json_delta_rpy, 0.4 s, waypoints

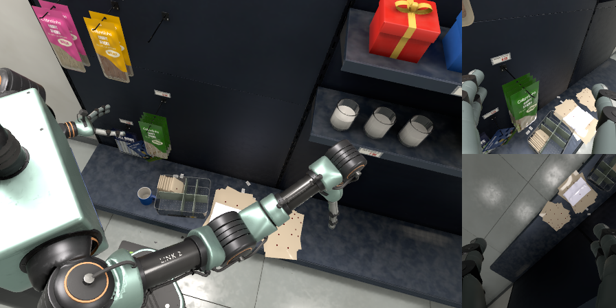R 656 -237 1152, 0 0 -100, 0 100 0, 126, tips 0 -75 146, 12 74 147, -12 74 147. L 269 493 943, 95 6 -31, 6 -100 0, 126, tips 0 75 145, 12 -74 147, -12 -74 147. Camera 206 -414 1989, 32 44 -84, 86 -51 6

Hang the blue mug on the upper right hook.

{"right": {"position": {"x": 0.8, "y": -0.2, "z": -105.2}}, "left": {"position": {"x": 0.7, "y": -0.2, "z": -105.7}}}
